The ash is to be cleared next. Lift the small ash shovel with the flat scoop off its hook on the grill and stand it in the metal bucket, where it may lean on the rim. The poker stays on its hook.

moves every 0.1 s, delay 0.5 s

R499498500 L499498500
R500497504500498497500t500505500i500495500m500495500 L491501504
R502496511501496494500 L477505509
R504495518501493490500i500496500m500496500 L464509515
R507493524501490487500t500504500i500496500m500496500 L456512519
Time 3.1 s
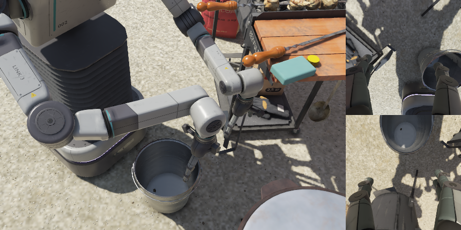C551 R522712374500600500566500575126t500425646i512574647m488574647e427643360 L564737432500600500434500425126t500575645i512426647m488426647e515675515

R508492526502489485500i500496500m500496500 L454515524e479509531
R508492527502488484500t500504500i500496500m500496500 L455516526e480506532
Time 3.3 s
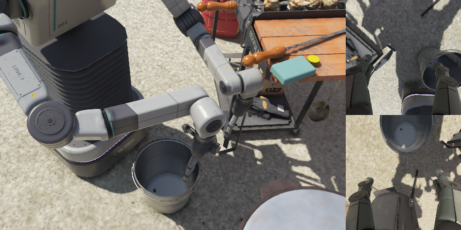C551 R523712375501600500565499576126t500426646i512572647m488572647e426643360 L563737432500600500434500425126t500575645i512426647m488426647e514675516

R508493527502488484500i500496500m500496500 L457518530e479504534
R508493527502489484500t500503500i500496500m500496500 L459518532e478501533
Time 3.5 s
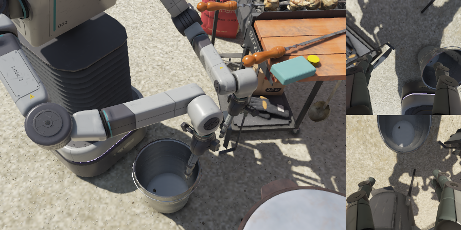C551 R524711378508600501562494579122t500430646i512569647m488569647e424644359 L555739435500600500434500425126t500575645i512426647m488426647e511677521

R508493526502489484500t500508500 L462519535e479498535
R509492525502489484500t500504500i500496500m500496500 L465518536e481495534
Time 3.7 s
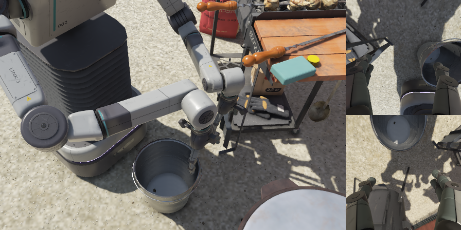C551 R526710384518598503554487583116t500432646i512566647m488566647e422646358 L546742440500600500434500425126t500575645i512426647m488426647e506680528

R509494526502488485500t500507499 L466520539e482493534
R509493526502488485500t500506499i500496499m500496499 L468520539e483490534
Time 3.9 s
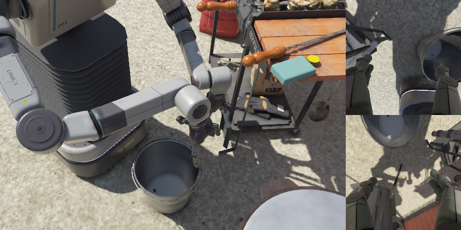C551 R528709390529595506544481587112t500434646i512563647m488563647e419648358 L537746446500600500434500425126t500575645i512426647m488426647e501680535

R508494526502489484500t500508500i500492500m500492500 L470520539
R508493526502489484500t500500501i500497500m500497500 L471519538
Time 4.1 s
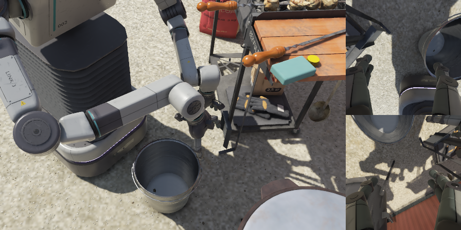C551 R530707395539591510535475590107t500437646i512561647m488561647e416650358 L529751453500600500434500425126t500575645i512426647m488426647e497680544

R508494527502489484500t500510501i500490501m500490501 L475516533
R509493526502489484500t500499500i500496500m500496500 L482511523
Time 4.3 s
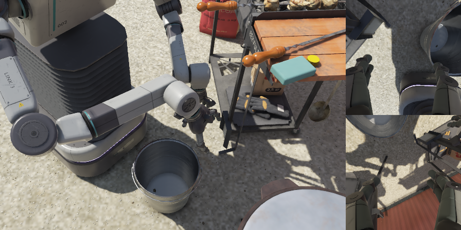C551 R533706401548586515524470593101t500441646i512559647m488559647e414652358 L521755462500600500434500425126t500575645i512426647m488426647e493678552

R508494526502488484500t500505499i500492499m500492499 L490506514
R509493526501488484500t500505499i500496499m500496499 L495502506
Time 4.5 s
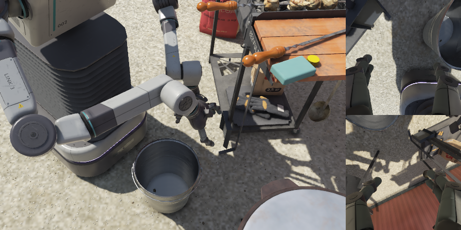C551 R535705407556580521512467594093t500446645i512556647m488556647e413654359 L515760470500600500434500425126t500575645i512426647m488426647e489676559

R509494526502489484500t500509500i500496500m500496500
R510493526502489484500t500507500i500495500m500495500
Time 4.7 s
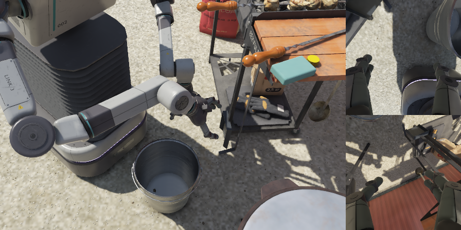C551 R537703413563573527501465594089t500447646i512553647m488553647e411656360 L509764477500600500434500425126t500575645i512426647m488426647e485673565

R509493526502489484500t500507500i500495500m500495500 L500498499
R509493527502488484500i500495500m500495500
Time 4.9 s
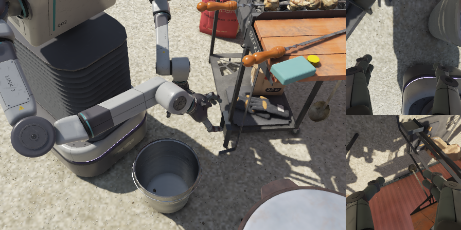C551 R539702418568565533488465593083t500449646i512548647m488548647e411658361 L507765481500600500434500425126t500575645i512426647m488426647e484672567

R509494526502488485500t500504500i500495500m500495500
R510493526502489485500t500505500i500495500m500495500
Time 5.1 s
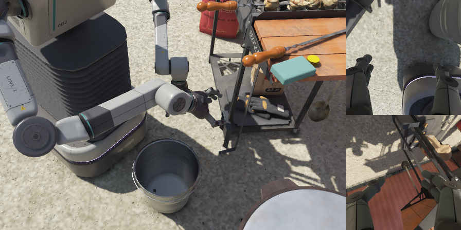C551 R542701424572557540477466591075t500454646i512546646m488546646e411659363 L507766481500600500434500425126t500575645i512426647m488426647e484672567

R510493526502489484500t500505500i500495500m500495500
R510493526502489484500t500505500i500495500m500495500
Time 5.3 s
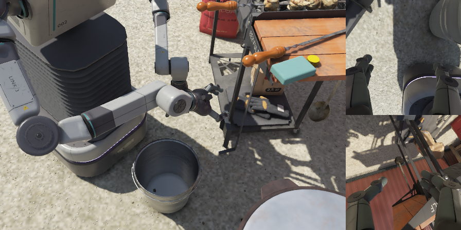C551 R544699430575548546466468588068t500458646i512543646m488543646e412660364 L507766481500600500434500425126t500575645i512426647m488426647e484672567

R510493526502488484500t500505500i500495500m500495500
R509493525501489485500t500505500i500495500m500495500
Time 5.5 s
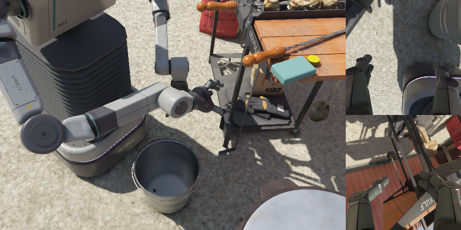C551 R546698436575538554454472584063t500461646i512540647m488540647e416659365 L507766481500600500434500425126t500575645i512426647m488426647e484672567

R510492525501489485500i500495500m500495500
R509493526502489485500t500503499i500498500m500498500
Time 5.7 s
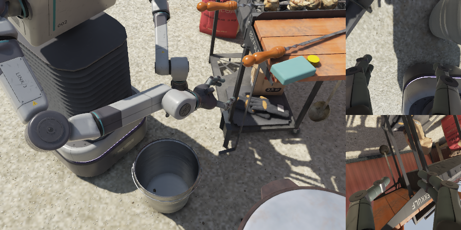C551 R549697441574529560445476580057t500464646i512537647m488537647e420657366 L507766481500600500434500425126t500575645i512426647m488426647e484672567

R508493522502490487500t500510498i500492499m500492499
R505494517501492490500t500503500i500498500m500498500
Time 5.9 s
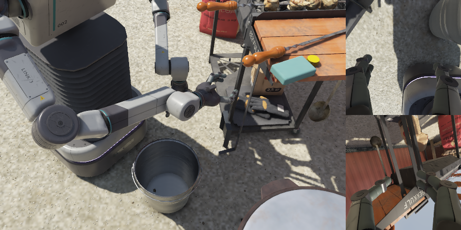C551 R551696447572520567436482574051t500466646i512535647m488535647e427652367 L507766481500600500434500425126t500575645i512426647m488426647e484672567

R503495510501495494500t500498500
Rt500495501
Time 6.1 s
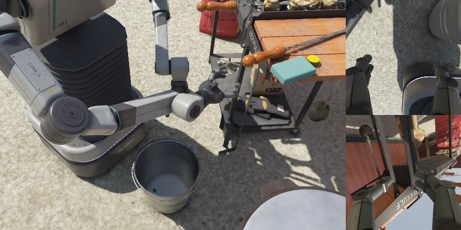C551 R553694453568512572428489569046t500469646i512532647m488532647e434649371 L507766481500600500434500425126t500575645i512426647m488426647e484672567

R499499501500500499500
hold
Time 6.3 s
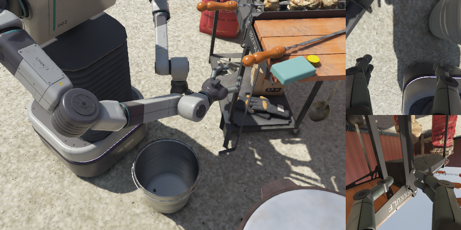C551 R555693458563504578422496563041t500472645i512530646m488530646e439648376 L507766481500600500434500425126t500575645i512426647m488426647e484672567

hold
hold
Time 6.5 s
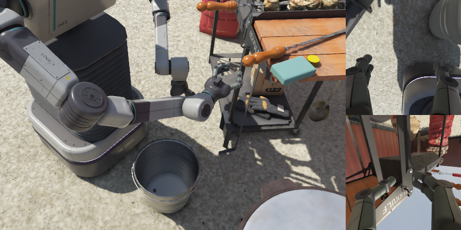C551 R556692460560501580420500560037t500474645i512528646m488528646e442648380 L507766481500600500434500425126t500575645i512426647m488426647e484672567

hold
R498497500 L499497500e504500499
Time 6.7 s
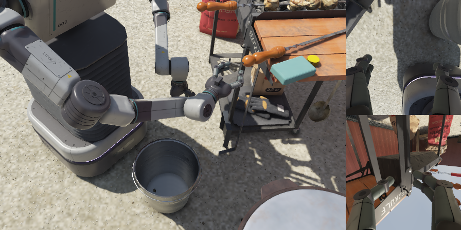C551 R556692460559500580420500559041t500471645i512529647m488529647e442648380 L507766481500600500434500425126t500575645i512426647m488426647e484672567

R498496500
hold
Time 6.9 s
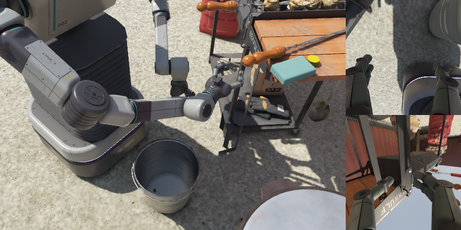C551 R556692460560500580420500560041t500470645i512529647m488529647e442648380 L507766481500600500434500425126t500575645i512426647m488426647e484672567

hold
R500498502t500501500i500499500m500499500
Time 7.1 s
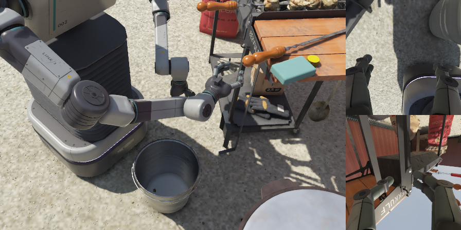C551 R556692460560500580420500560041t500470645i512529647m488529647e442648380 L507766481500600500434500425126t500575645i512426647m488426647e484672567

R505498508t500502500
R511497515t500509498i500494499m500494499
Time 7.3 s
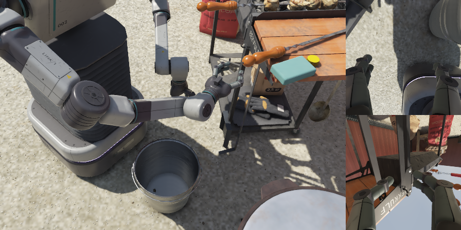C551 R556692460560500580420500560041t500470645i512529647m488529647e442648380 L507765481500600500434500425126t500575645i512426647m488426647e485671567

R514496519t500504500i500495500m500495500
R514496519t500506499i500495499m500495499
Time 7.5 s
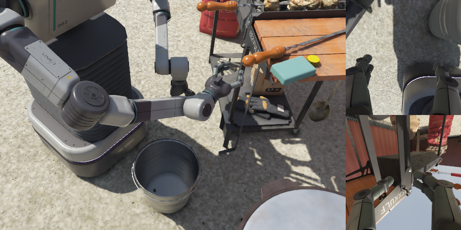C551 R556692460560500580420500560041t500470645i512529647m488529647e442648380 L507765481500600500434500425126t500575645i512426647m488426647e485671567

R512497517t500514495i500488497m500488497
R509497514t500501501i500497501m500497501
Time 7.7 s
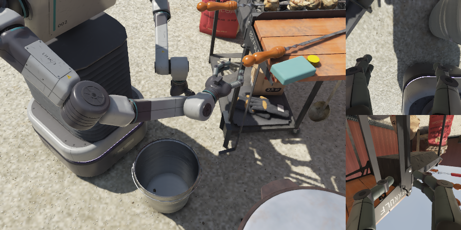C551 R557692462560500580420500560040t500471645i512528647m488528647e443648381 L507765481500600500434500425126t500575645i512426647m488426647e485671567

R505498508t500507498i500494499m500494499
Rt500494503i500503502m500503502
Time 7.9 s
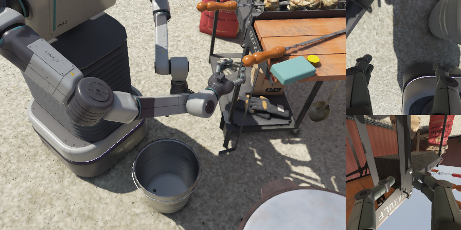C551 R560691466559500580420500559032t500476645i512525646m488525646e445648386 L507765481500600500434500425126t500575645i512426647m488426647e485671567

R499498500
Rt500498502i500500501m500500501
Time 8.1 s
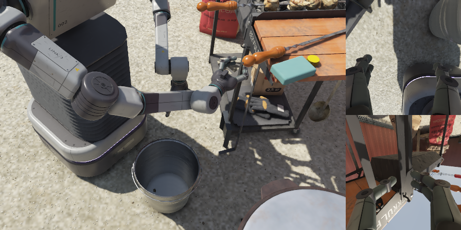C551 R563691469559500580420500559024t500480644i512521645m488521645e448648391 L507765481500600500434500425126t500575645i512426647m488426647e485671567

Rt500503500i500496500m500496500
Rt500505500i500495500m500495500
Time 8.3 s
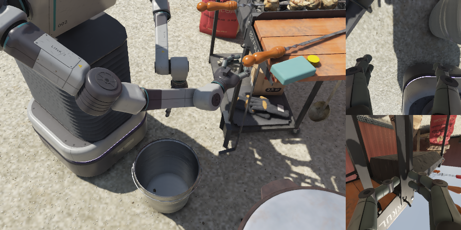C551 R565691471559500580420500559019t500482644i512518646m488518646e449648393 L507765481500600500434500425126t500575645i512426647m488426647e485671567

Rt500505500i500495500m500495500
Rt500504500i500495500m500495500
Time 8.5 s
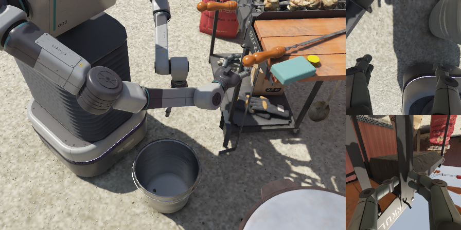C551 R565691471560500580420500560022t500480645i512519646m488519646e449649394 L507765481500600500434500425126t500575645i512426647m488426647e485671567

Rt500504500i500495500m500495500
Rt500504500i500495500m500495500
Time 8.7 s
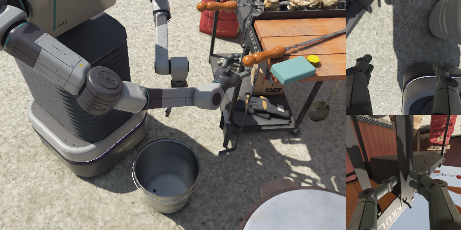C551 R565691471560500580420500560021t500481645i512518647m488518647e449649394 L507765481500600500434500425126t500575645i512426647m488426647e485671567

Rt500501500i500499500m500499500
Rt500511495i500491496m500491496
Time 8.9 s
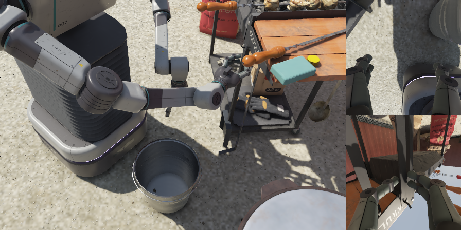C551 R565691471560500580420500560015t500484645i512515647m488515647e449649394 L507765481500600500434500425126t500575645i512426647m488426647e485671567

Rt500522487i500483491m500483491
Rt500529482i500477488m500477488
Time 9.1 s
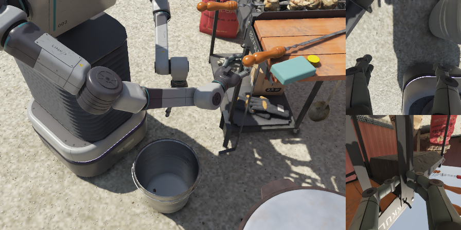C551 R565691471560500580420500560010t500486645i512513647m488513647e449649394 L507765481500600500434500425126t500575645i512426647m488426647e485671567

Rt500525484i500479489
Rt500522487i500478488m500479489
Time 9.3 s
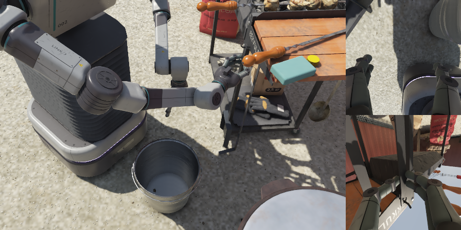C551 R565691471560500580420500560008t500486646i512511647m488512647e449649394 L507765481500600500434500425126t500575645i512426647m488426647e485671567

Rt500520489i500477488m500478488
hold
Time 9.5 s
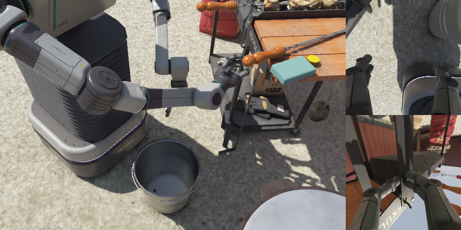C551 R565691471560500580420500560002t500490644i512509645m488509645e449648394 L507765481500600500434500425126t500575645i512426647m488426647e485671567

hold
R497498500
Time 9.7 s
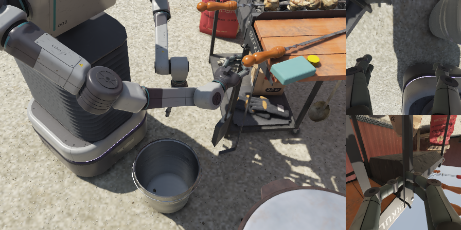C551 R565691472560500580420500560000t500494641i512509645m488508645e449648394 L507765481500600500434500425126t500575645i512426647m488426647e485671567

R496496500
R494494500
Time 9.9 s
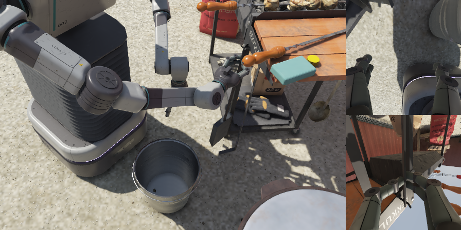C551 R565691471560500580420500560000t500494641i512509645m488508645e449648394 L507765481500600500434500425126t500575645i512426647m488426647e485671567

R492493499e498497491
R489491500
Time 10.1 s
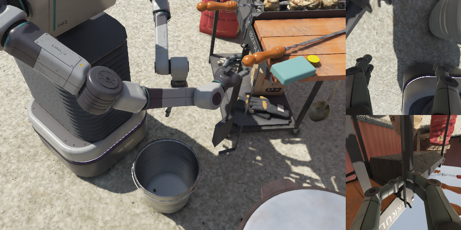C551 R565691471560500580420500560000t500494642i512509645m488508645e449648394 L507765481500600500434500425126t500575645i512426647m488426647e485671567

R486490499
R480482499
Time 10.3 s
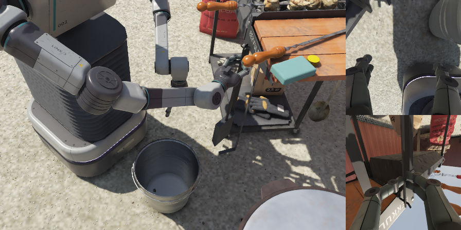C551 R565691472560500580420500560000t500494642i512509646m488508645e449648393 L507765481500600500434500425126t500575645i512426647m488426647e485671567

R475474495500501500500
R476461489501504500500
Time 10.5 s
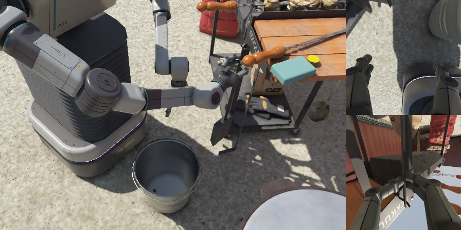C551 R563690471560500580420500560000t500494642i512509646m488508645e448648390 L507765481500600500434500425126t500575645i512426647m488426647e485672567

R480453484501506500500t500519489i500477487
R481447480500507500500
